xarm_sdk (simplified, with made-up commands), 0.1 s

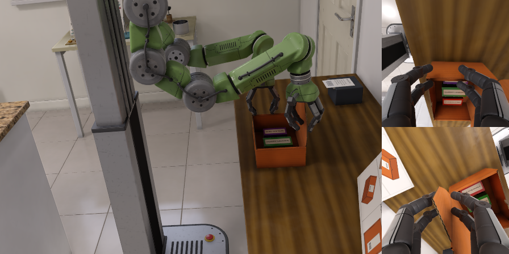R 505 -147 174, 11 0 -99, -86 50 -9, 23, tips 19 -21 148, 18 18 147, -18 19 147, -18 -19 147. L 401 134 87, -1 -22 -98, 100 -2 0, 49, tips 19 33 147, 18 -32 147, -18 -33 147, -18 32 146. Base. Camera 277 -1321 849, -9 87 -49, 99 5 -11
right.set_servo_cartesian([504.9, -147.0, 174.2, -174.8, 3.2, -120.0])
right.set_gripper_position(155)
right.move_thumb(18.6, -20.6, 147.7)
right.move_index(18.4, 18.3, 146.7)
right.move_middle(-18.4, 18.9, 147.2)
right.move_ring(-18.4, -18.5, 146.7)
left.set_servo_cartesian([400.8, 133.8, 86.8, -179.9, 12.8, 89.0])
left.set_gripper_position(331)
left.move_thumb(18.7, 32.6, 146.7)
left.move_index(18.4, -32.5, 146.8)
left.move_middle(-18.4, -32.8, 146.5)
left.move_ring(-18.4, 32.3, 146.3)
base.move(0.0, 0.0, 0.0)

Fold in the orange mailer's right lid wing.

right.set_servo_cartesian([500.1, -145.5, 174.1, -175.1, 3.8, -129.0])
right.set_gripper_position(148)
right.move_thumb(18.6, -19.2, 147.7)
right.move_index(18.4, 19.1, 147.0)
right.move_middle(-18.4, 18.4, 147.1)
right.move_ring(-18.4, -19.0, 146.8)
left.set_servo_cartesian([400.3, 134.7, 76.3, -180.1, 11.8, 89.1])
left.set_gripper_position(333)
left.move_thumb(18.7, 32.6, 146.8)
left.move_index(18.4, -32.7, 147.0)
left.move_middle(-18.4, -30.9, 148.4)
left.move_ring(-18.4, 41.3, 148.3)
base.move(-0.1, -0.1, 0.0)
